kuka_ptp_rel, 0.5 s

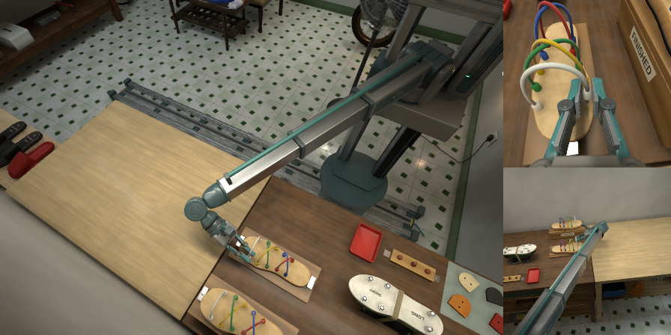R joints 24 82 257 257 56 -105 71, 937 -201 78, 3 86 -50, 100 -3 1, 12. Torso joints 638. Base. Camera 1109 -62 947, -45 -31 -84, -55 84 -1

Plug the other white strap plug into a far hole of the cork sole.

PTP_REL {A1 0.20, A2 -1.12, A3 1.6, A4 1.6, A5 0.30, A6 0.16, A7 -0.70}
GRIP(0.0)
